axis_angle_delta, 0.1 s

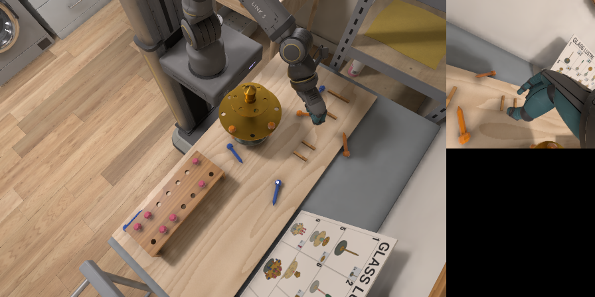R 490 -20 145, 3 13 -99, 89 -46 -4, 19, tips 12 17 104, 13 62 106, 5 36 62. Base. Camera 569 -425 804, -30 24 -92, 76 64 -8

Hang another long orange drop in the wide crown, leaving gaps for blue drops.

position: -1.9 1.8 -2.6; rotation: 0.07 -0.09 -0.99 18.6; gripper: 1.9; thumb: 0.0 0.0 0.0; index: 0.0 0.0 0.0; middle: 0.0 0.0 -0.1
base: 0.0 0.0 0.0
